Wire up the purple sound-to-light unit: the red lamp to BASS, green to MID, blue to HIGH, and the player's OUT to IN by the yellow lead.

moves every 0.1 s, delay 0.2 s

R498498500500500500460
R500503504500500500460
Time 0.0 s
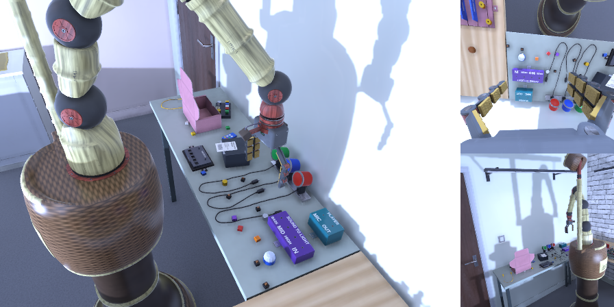C540 R528669431500600500449500586132e454525437

R504510510500500499460
R507518517500501498500
R510524523500503497500
R511530527499504496460
R513533530499504494460
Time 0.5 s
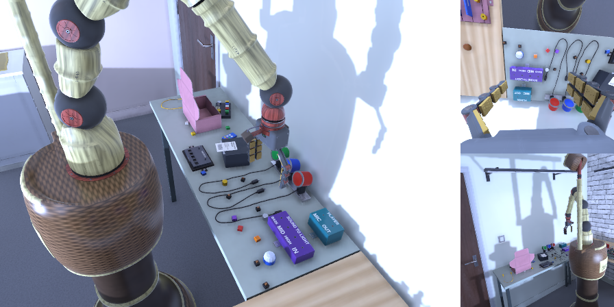C540 R531675436501600500450501587129e458527439

R514535531499505494460
R514536531499505494460
R513538529499505493460
R512540527499505493460
R510542522499505493460
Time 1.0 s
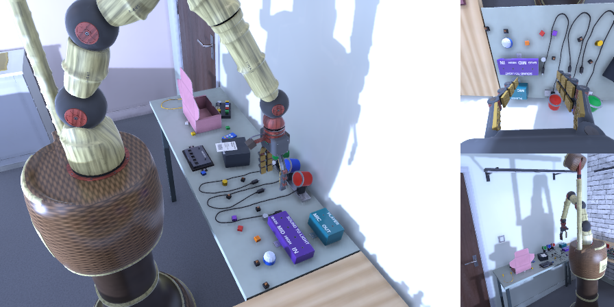C540 R539695452510599496458507591086e470538448

R508545516499505493460
R505546509499504494463
R503543502500503495500
R501536498
R500529497
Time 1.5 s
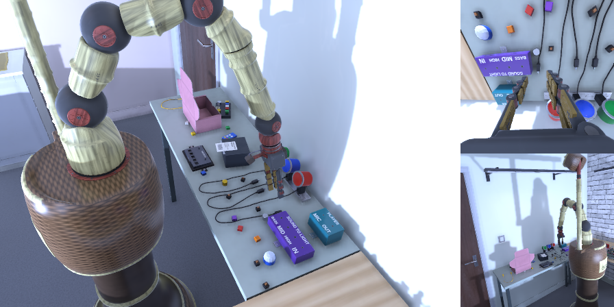C540 R544719461519598492468514594040e481556457

R500521497500500499500
R499515498
R499507499
hold
hold
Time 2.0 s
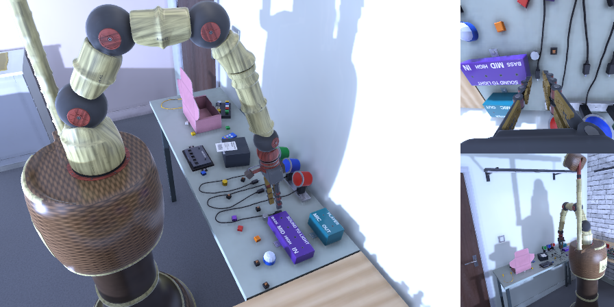C540 R545733460521598493469514594026e485570457

R499498500
hold
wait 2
R498497500
hold
hold
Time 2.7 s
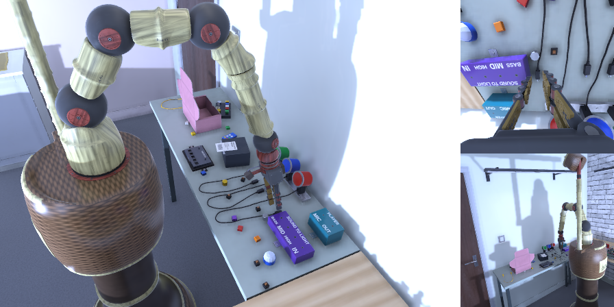C540 R545733460521598493469514594026e485570457

hold
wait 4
R499503500500501500494
R499509500
R498512500500501500500
R498512500
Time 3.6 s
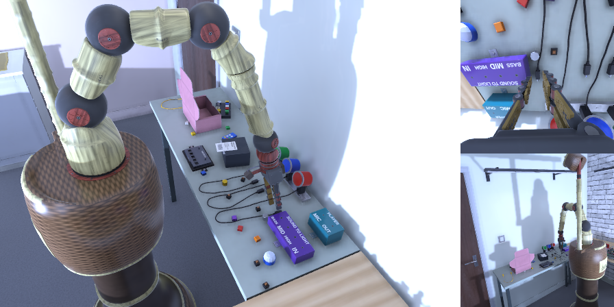C540 R545733460521598493469514594026e485571457

R499509500500501499500
R499507499
R499506499
R499506499
R499505500
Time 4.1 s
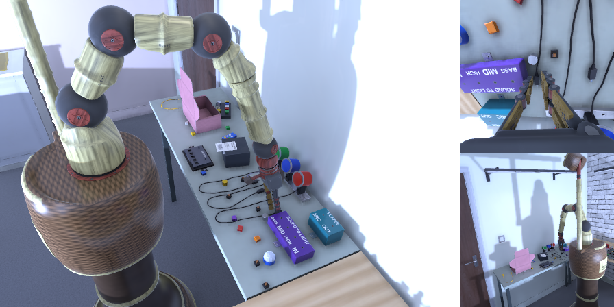C540 R545740460521598492471514595020e486577457

R499504500
R498502500501500500500
R498501501502500501500
R498500502504500501500
R498501502505500501500
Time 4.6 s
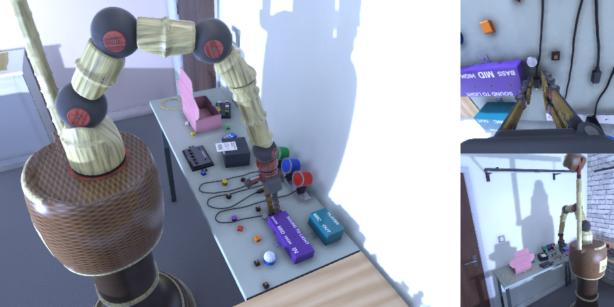C540 R545743459521598493471513595020e487580457

R499500502505500502500
R499501502505500502500
R500501498
R500501496502501501500
R498502499503500501480
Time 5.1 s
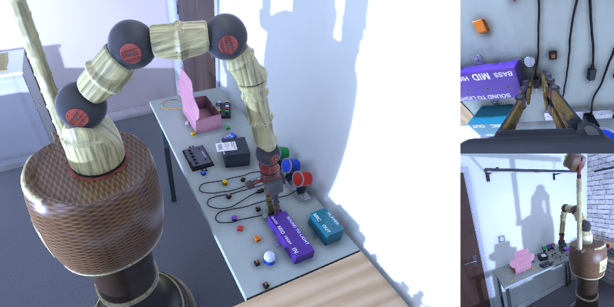C540 R545743461518598501470505595020e498576455

R497502502504499500500
hold
R497502500
hold
hold
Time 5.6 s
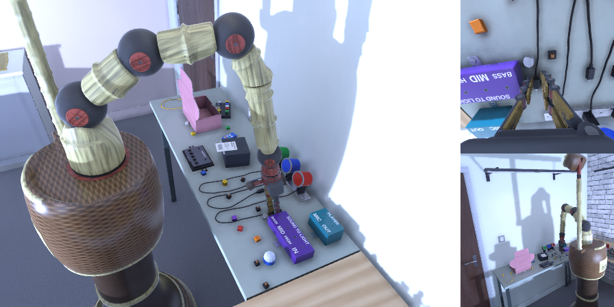C540 R545744460517599503471502596019e500575454

R497501499500500500500
hold
hold
hold
hold
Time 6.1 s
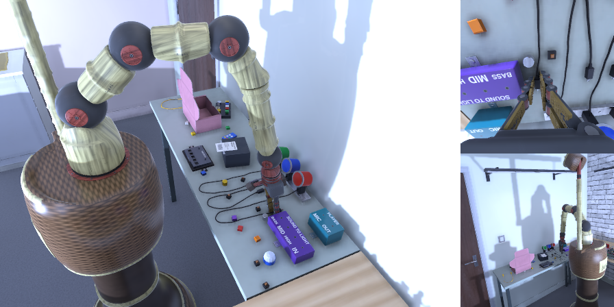C540 R545744460516599505471500596012e497577453

hold
R497490499
R496478499
R494464498500502501500
R489457496499505503500
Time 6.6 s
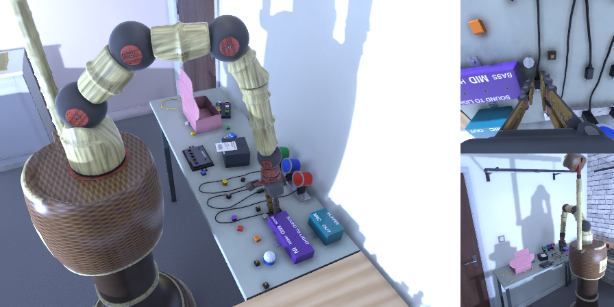C540 R545743460516599505471500596012e497576453

R488461495499510506500
R489469495498514509500
R491477496498516511500
R494480497498517511500
R494483497499517510500
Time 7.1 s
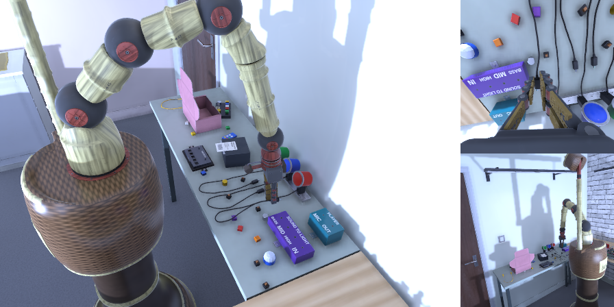C540 R540724459510600502484500599012e492559452

R495483497500517510500
R494484497501517510500
R494483497502516510500
R494484497503516510500
R494484497503516510500
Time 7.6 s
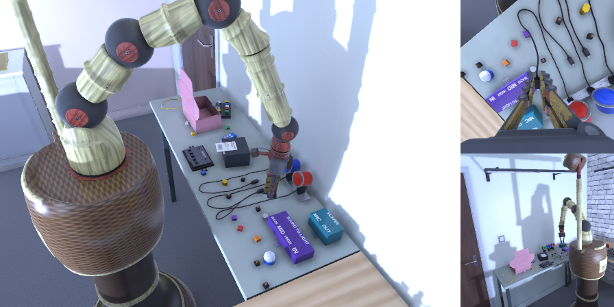C540 R538716457491600501515500599012e491555451

R494485496503517510500
R494485496504517509500
R494485496505516509500
R493484496505516509500
R494484495505517508500
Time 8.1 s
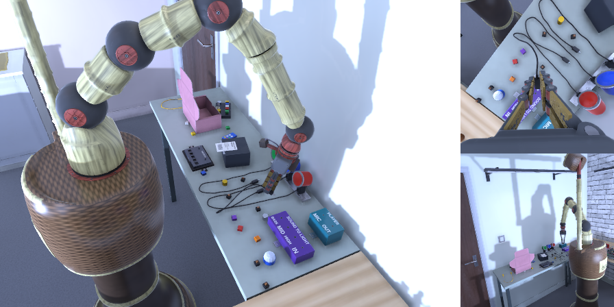C540 R536708455475596512544500590012e492555444

R495484495506517508500
R495484494507516508500
R495484494507516507500
R495484494508516507500
R495484494508516506500
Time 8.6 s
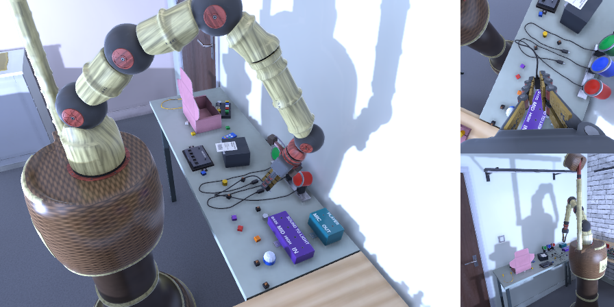C540 R533700452467589531569500572012e492554435

R496485494508517506500
R497485493509517505500
R500485492509516505500
R502486492510516504500
R505488492510516503500
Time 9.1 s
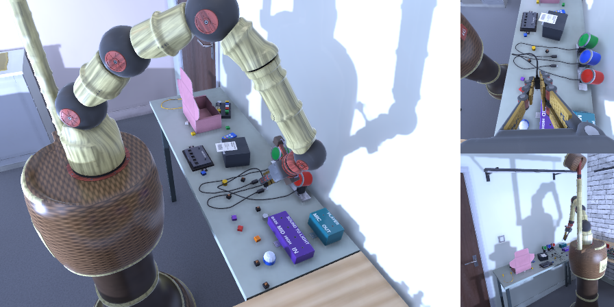C540 R532693448471579554588500547012e489553424

R507491492510517503500
R509493492510517503500
R510497492510516502500
R510500493510516501500
R510503494510517500500
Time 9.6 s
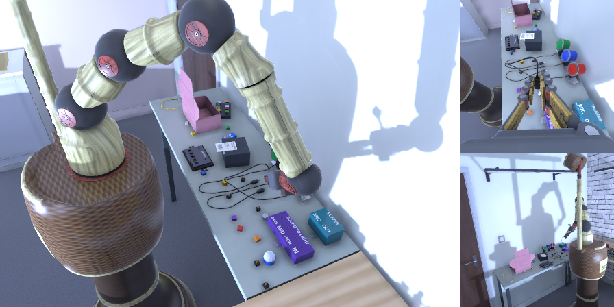C540 R535688444486566574598500518011e488555412

R509506495510517499500
R508509497510517499500
R506512499510517498500
R505513500509517497500
R502514501509517497500
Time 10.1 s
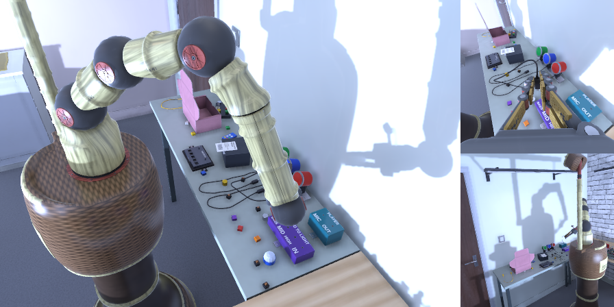C540 R541691440510551585599500488011e488563402

R501515501510517497500
R500516502510516496500
R500517504509516495500
R501519504508517495500
R501523505508517495500
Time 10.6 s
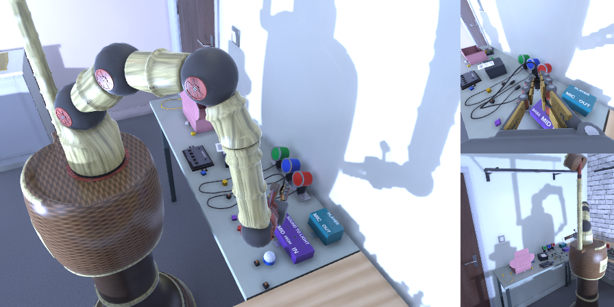C540 R544699440539534586591500459011e490575395

R502530505507515495500
R502536504506512495500
R501536503e513549500
R500531502501502499500e511537499
R500522501
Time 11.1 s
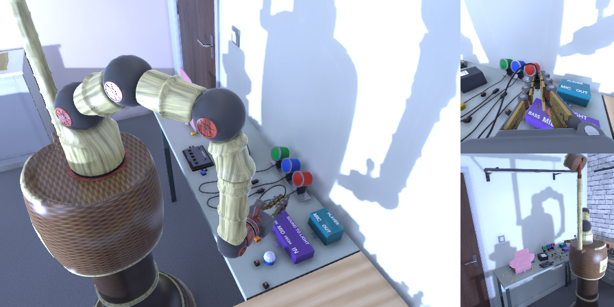C540 R546714442564518575576500435011e494597394

R498515502
R498505501
hold
hold
hold
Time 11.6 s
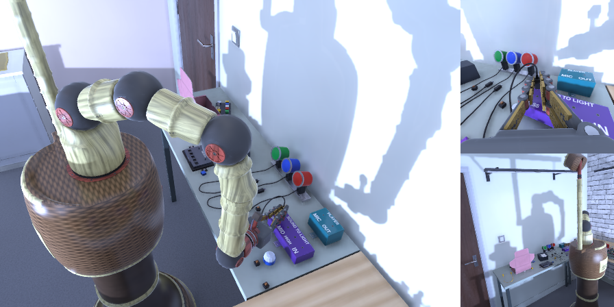C540 R546726443565517574575500434011e497609394

hold
hold
hold
R498504501
R498509501
R499510501
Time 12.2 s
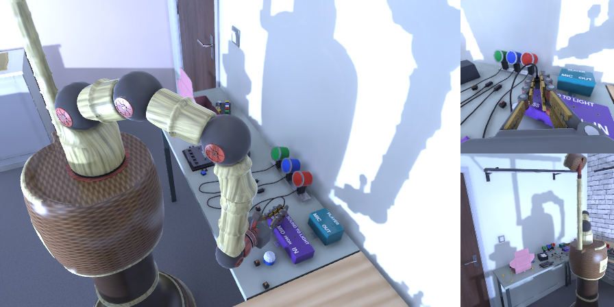C540 R546726443565517574575500434011e497609394

R499507500
R498506500
R498506500
R499507500
R499510500
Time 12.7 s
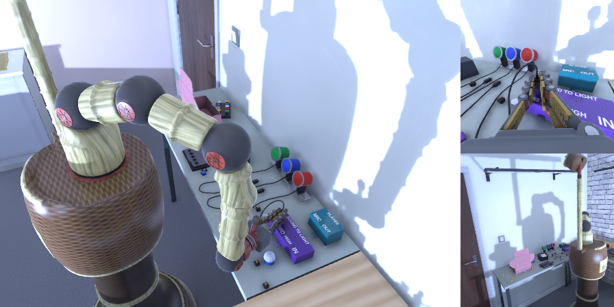C540 R546731443565517574575500434011e498614393

R499512500
R499513500498501502500
R499512500
hold
hold
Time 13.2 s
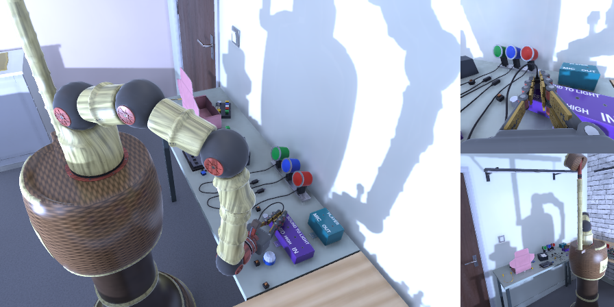C540 R546733443565514575575499434011e498619393

R499504500
R499498501
R499497500
R498497500
hold
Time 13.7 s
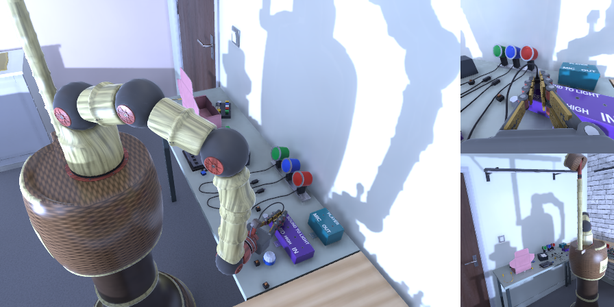C540 R546733443565516574575500434011e498617394

hold
R498498500500500500514
R499499500
hold
hold
hold
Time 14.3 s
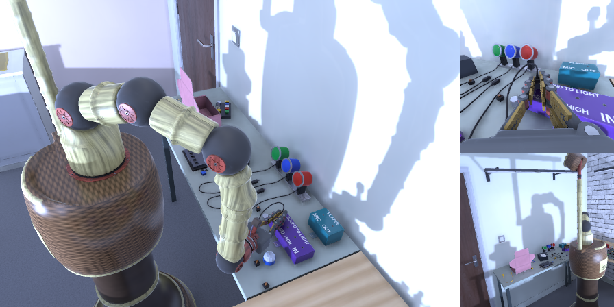C540 R546733443565517574575500434011e498616394

hold
hold
hold
hold
hold
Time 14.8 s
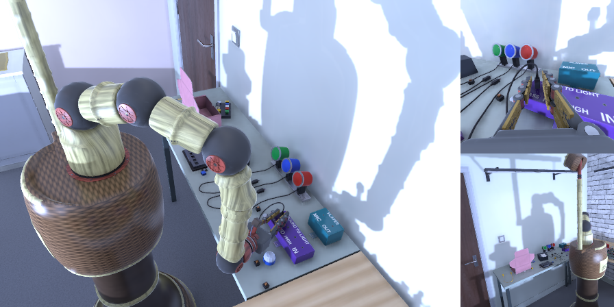C540 R546733443565517574575500434026e498617394

hold
R492493493
R487487487499500500500
R486475485498497501500
R489465488497493502500
R494464493495488503500
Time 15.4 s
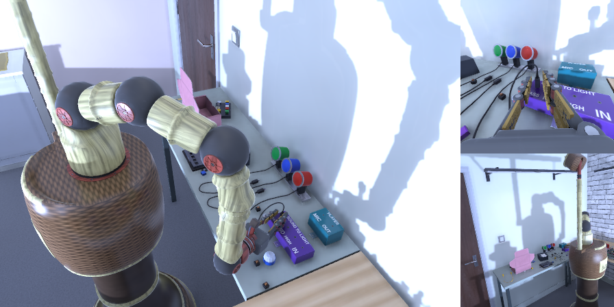C540 R544731440565518574575500434026e496614391

R496469498493484505500
R498476504492482505500
R499480508491482504500
R498485511491482504500
R497487512491483503500
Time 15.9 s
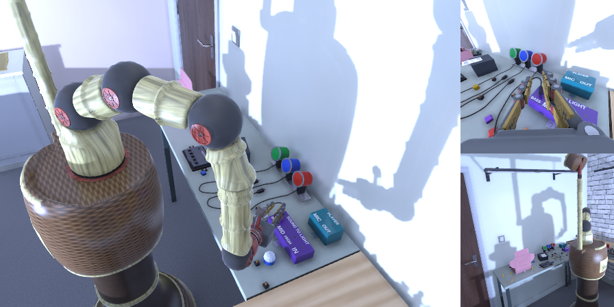C540 R540716437547529583587500451026e492592389

R497490514491483503500
R497492515491483502500
R497494516491483501500
R497495516491483501500
R497494516491483501500
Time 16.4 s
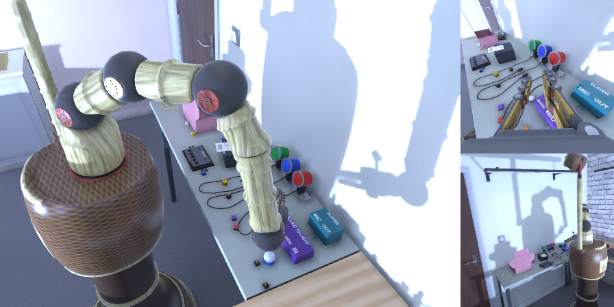C540 R540710444517546587598500481026e495580399

R496496516490483500500
R497497516490483499500
R497496516491483499500
R496497517491483498500
R496497517491484497500
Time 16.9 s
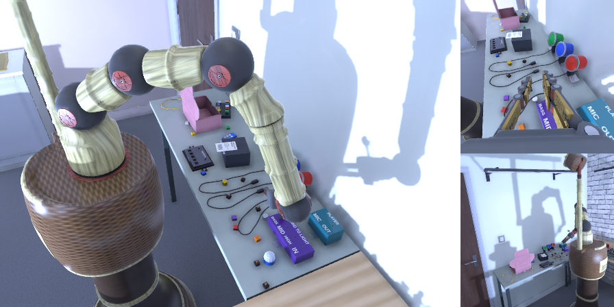C540 R539709452490561579599500513026e498574412

R496497517491484497500
R496497517491483497500
R496497518492483496500
R495497518492483495500
R494497517492483494500
